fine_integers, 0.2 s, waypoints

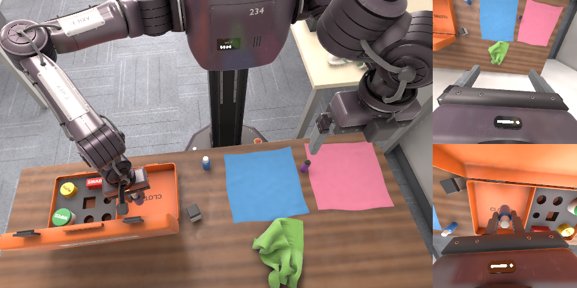R 444 -346 131, 0 1 -100, 18 -98 -1, 27. L 537 117 492, 0 0 -100, 0 100 0, 110. Base. Camera 770 -135 939, -50 5 -86, 12 99 -2
44406,-34581,13128,-31223,-2774,-3,2710,53713,11681,49247,-10,-31410,-24,11000,0,0,0

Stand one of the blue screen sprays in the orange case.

44911,-38959,13113,-31380,-2100,-51,2434,53695,11644,49279,-9,-31408,-26,11000,4,1,2
